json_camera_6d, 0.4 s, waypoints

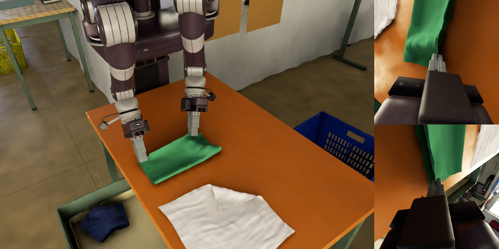R -144 107 935, 26 96 6, 44 -6 -90, 2. L 20 28 1021, -5 100 4, -54 -6 84, 2. Base. Camera 1481, -3 -79 -62
{"right": {"position": [-0.144, 0.107, 0.935], "rotation": [0.861, -0.263, 0.435, 0.436, -0.061, -0.898], "gripper": 0.002}, "left": {"position": [0.020, 0.028, 1.021], "rotation": [-0.840, -0.018, -0.542, -0.540, -0.055, 0.840], "gripper": 0.002}, "base": [0.000, 0.000, 0.000]}

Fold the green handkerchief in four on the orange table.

{"right": {"position": [-0.145, 0.107, 0.936], "rotation": [0.861, -0.264, 0.435, 0.439, -0.047, -0.897], "gripper": 0.003}, "left": {"position": [0.020, 0.027, 1.022], "rotation": [-0.838, -0.012, -0.546, -0.544, -0.065, 0.836], "gripper": 0.003}, "base": [0.000, 0.000, 0.000]}
